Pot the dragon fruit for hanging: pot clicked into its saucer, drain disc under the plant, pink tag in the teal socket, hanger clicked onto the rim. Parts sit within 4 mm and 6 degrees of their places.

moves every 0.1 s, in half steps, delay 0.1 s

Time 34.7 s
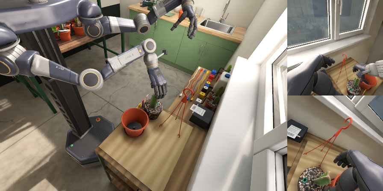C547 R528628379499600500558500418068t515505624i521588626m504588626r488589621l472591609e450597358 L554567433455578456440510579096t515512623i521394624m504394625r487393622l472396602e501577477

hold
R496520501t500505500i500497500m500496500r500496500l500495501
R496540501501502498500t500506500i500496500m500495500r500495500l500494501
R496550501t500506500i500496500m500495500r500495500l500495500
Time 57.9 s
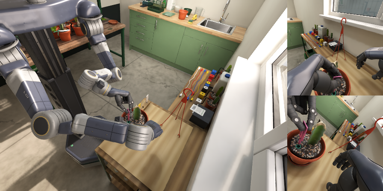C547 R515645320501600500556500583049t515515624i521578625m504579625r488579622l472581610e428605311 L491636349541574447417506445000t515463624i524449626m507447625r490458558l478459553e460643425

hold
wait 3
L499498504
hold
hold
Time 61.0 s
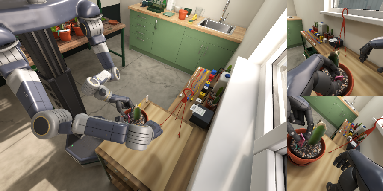C547 R514645320501600500556500583049t515515624i521578625m504579625r488579622l472581610e428605311 L491646349540574447417506445012t515467624i524441625m507440625r490458561l479461556e456646430

L496500501r500500502
L496498501
L495494503r500501501
L493474508r500501501
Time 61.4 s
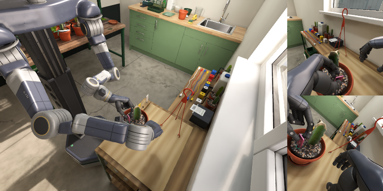C547 R515645320501600500556500583049t515515624i521578625m504579625r488579622l472581610e428605311 L490646349541574447417506445013t515467624i524438625m507439625r490459563l478461557e456646430

L491454514l501500501
L490448518i500501500r500500502
L493454517r500500502l501500502
L496472511
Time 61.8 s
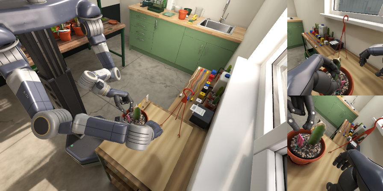C547 R515645320501600500556500583049t515515624i521578625m504579625r488579622l472581610e428605311 L489636352540574446416506445013t515467624i524439625m507439625r490459565l479461558e458644427

L498490506i500501500l500500501
hold
hold
L497478518t500505500i500495500m500495500e497502497
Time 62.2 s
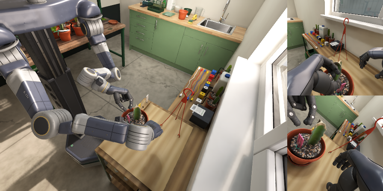C547 R515645320501600500556500583049t515515624i521578625m504579625r488579622l472581610e428605311 L489635352540574447417506445012t515467624i524439625m507439625r490459566l479461559e458644427

L498454535500498500500t500514500i500487500m500487500e485504493
L514438544502494501500t500515500i500485500m500485500e479502481
L535436542506490502500e471496466
L558448531510482503500e474488448
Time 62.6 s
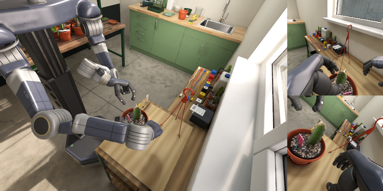C547 R514645320501600500556500583049t515515624i521578625m504579625r488579622l472581610e428605311 L492623360542576450419506442041t515481624i524425625m507425625r490459566l479461559e453644422

L576460517513474504500e488476438
L589470511515472505500e499466435
L594474506513474506500e503460436
L594478506513474506500e505456437
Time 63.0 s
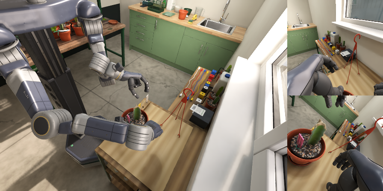C547 R515645320501600500556500583049t515515624i521578625m504579625r488579622l472581610e428605311 L508617363546581464429509430044t515482624i524424625m507423625r490459566l479461559e452639412

L594476506513474504500e508448435
L596476507513474504500e510438436
L594476506513474504500e517430438
L591478505513474504500e536426452
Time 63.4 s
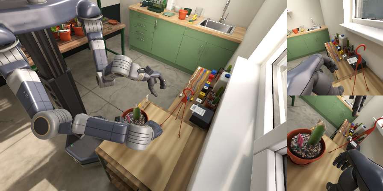C547 R515645320501600500556500583049t515515624i521578625m504579625r488579622l472581610e428605311 L529612365547587482443514419044t515483624i524424625m507423625r490459566l479461559e453628398

L584480505512476502500e552428468
L569484507510482501500
L546488506506488502500
L524490505
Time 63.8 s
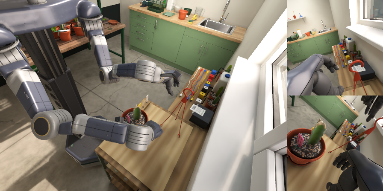C547 R515645320501600500556500583049t515515624i521578625m504579625r488579622l472581610e428605311 L546609366545589497456520413044t515483624i524424625m507423625r490459566l479461559e462613390

hold
hold
hold
L508510494501500498500t500496500i500504500m500504500
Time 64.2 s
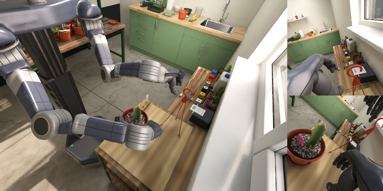C547 R514645320501600500556500583049t515515624i521578625m504579625r488579622l472581610e428605310 L548608366546589498457520412044t515483624i524424625m507423625r490459566l479461559e464610390

L521522488t500495500m500505500
L526526485i500504500
L526526483500500500500t500496500i500504500m500505500
L528528486t500497500i500504500m500505500
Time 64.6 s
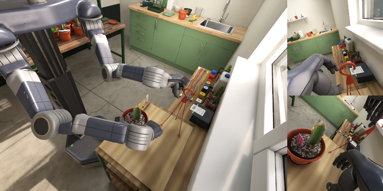C547 R515645320501600500556500583049t515515624i521578625m504579625r488579622l472581610e428605311 L553614362546589499457521412034t515477624i524428625m507429625r490459566l479461559e467608389

L528528486t500497500i500504500m500505500
L523524486t500497500i500504500m500505500
L519518491t500497500i500504500m500505500
L511510497t500496500i500504500m500505500
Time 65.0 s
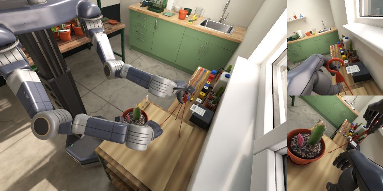C547 R515645320501600500556500583049t515515624i521578625m504579625r488579622l472581610e428605310 L558619359546589499457521412026t515474624i524433625m507435625r490459566l479461559e469604389

L502502501t500496500i500504500m500505500
Lt499496500i500504500m500505500
Lt499496500i500504500m500505500
Lt500496500i500504500m500505500
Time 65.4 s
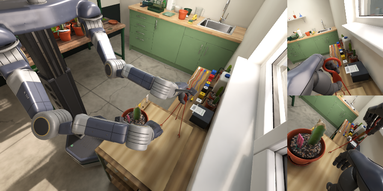C547 R515645320501600500556500583049t515515624i521578625m504579625r488579622l472581610e428605310 L560620359546589499457521412015t515470624i524438625m507441625r490459566l479461559e471602389

Lt500496500i500505500m500505500
Lt500496500i500505500m500505500
Lt500496500i500505500m500505500
Lt500496500i500505500
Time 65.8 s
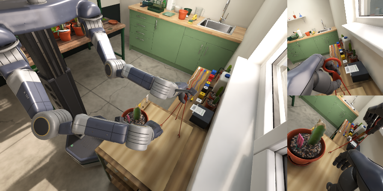C547 R515645320501600500556500583049t515515624i521578625m504579625r488579622l472581610e428605311 L560620359546589499457521412004t515465624i524444625m507447626r490459566l479461559e471602389

Lt500501500i500505500m499500500
Lt502482494i498508497m499509495r500500499l500500499
Lt505464482i496515492m498518489r500500497l500500498
Lt508453469i494521487m497524484l501500497
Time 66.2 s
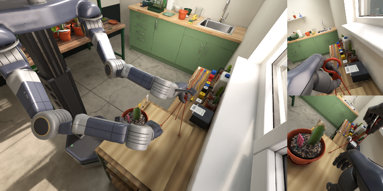C547 R515645320501600500556500583049t515515624i521578625m504579625r488579622l472581610e428605310 L559620359546589499457521412000t515462624i524448625m507449625r490459564l478461558e471602389

Lt507455470m497523484r500500497
L494484505i494523487m497525483r500500497l501499497
L488460505500502500500
L474440509500508500500r500500497l500499498
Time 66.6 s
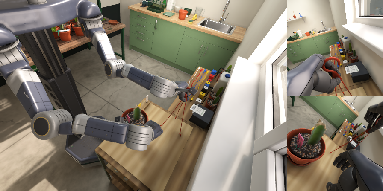C547 R515645320501600500556500583049t515515624i521578625m504579625r488579622l472581610e428605310 L559616359546589498457521412000t516460623i523448625m506449625r490459561l479460555e470602389

L452434514500516500500l500500498
L435434520500524500500i495524486r500499497l500500498
L426432521500528500500
L423428520500528500500
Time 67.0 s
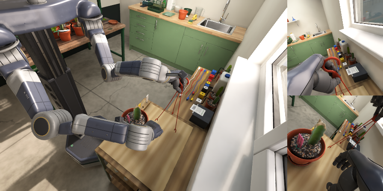C547 R515645320501600500556500583049t515515624i521578625m504579625r488579622l472581610e428605310 L546602362545589491443521421000t516460623i523448625m506449625r490459558l479460552e463610389

L422428515500530500500t506456471r499499498l500499499e468512490
L421428511500530500500e457496478
L421426505502530501500e442478465
L421424496502530501500e429462459
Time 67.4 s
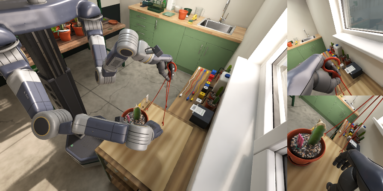C547 R515645320501600500556500583049t515515624i521578625m504579625r488579622l472581610e428605311 L529586363542589481426521436000t515460623i523448625m506449625r490458556l478459551e453610385

L424426489500530500500e430454462
L424428483500530500500e433448467
L427430477500530500500e430440470
L428434475500530500500e438440477
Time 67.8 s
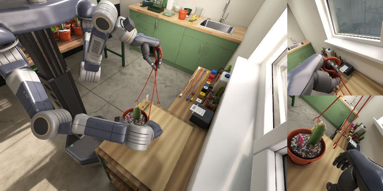C547 R514645320501600500556500583049t515515624i521578625m504579625r488579622l472581610e428605311 L514572359537589473415521452000t515460623i523448625m506449625r490458556l478459551e442603379

L432446475500530500500e444452485
L442470478500528500500e444470493
L460518486500516500500e455510505
L478556495
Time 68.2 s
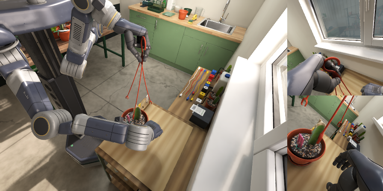C547 R514645320501600500556500583049t515515624i521578625m504579625r488579622l472581610e428605311 L500565353530589466406521472000t515460623i523448625m506449625r490458556l478459551e425594375

L492576500
L497574501
L501562504
L498544506t505457472i495523487r500499500l500499500
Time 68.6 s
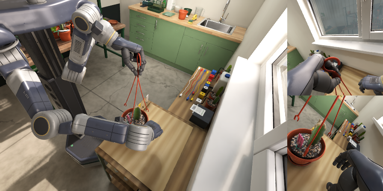C547 R515645320501600500556500583049t515515624i521578625m504579625r488579622l472581610e428605311 L499580352530589466406521471000t515460623i523448625m506449625r490458556l478459551e423608380

L497520503
L497504503
hold
hold
hold
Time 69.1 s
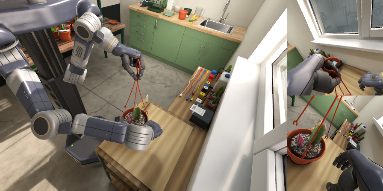C547 R515645320501600500556500583049t515515624i521578625m504579625r488579622l472581610e428605311 L499583352530589466406521471000t515461623i523448625m506449625r490457556l478458551e422610382

hold
L501500504
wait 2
L501508504
L501518503501500498500
L499522502
